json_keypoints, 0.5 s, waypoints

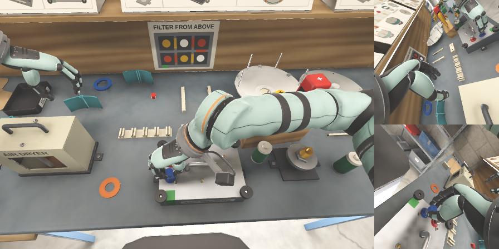R 303 29 945, 0 0 -100, 0 100 0, 12, tips 12 24 104, 20 47 105, 5 50 105. L 461 259 1051, 0 0 -100, -45 89 0, 40, tips 13 -13 104, 20 -65 105, 5 -66 106. Base. Head -3 46. Camera 145 -3 1346, 59 -3 -81, -5 -100 1
{"right": {"points": [302.7, 28.9, 1064.9, 303.2, 12.9, 944.9, 303.1, 44.9, 944.9], "thumb": [12.2, 24.3, 104.2], "index": [19.9, 47.4, 105.4], "middle": [5.1, 50.4, 105.2]}, "left": {"points": [460.5, 259.5, 1170.8, 447.4, 286.1, 1050.7, 474.2, 232.4, 1050.9], "thumb": [12.9, -12.8, 104.4], "index": [19.8, -65.3, 105.5], "middle": [5.0, -65.7, 105.5]}, "base": [0.0, 0.0, 0.000], "head": [-0.048, 0.801]}

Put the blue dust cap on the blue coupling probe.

{"right": {"points": [303.6, 29.3, 1060.9, 304.1, 19.2, 940.9, 304.0, 39.2, 940.9], "thumb": [12.4, 32.6, 102.1], "index": [19.2, 44.0, 104.2], "middle": [5.0, 46.2, 103.4]}, "left": {"points": [460.5, 258.4, 1171.1, 447.2, 285.3, 1051.0, 474.3, 231.0, 1051.2], "thumb": [13.0, -13.1, 104.4], "index": [19.7, -65.4, 105.4], "middle": [5.0, -66.2, 104.7]}, "base": [-0.1, -0.1, 0.000]}
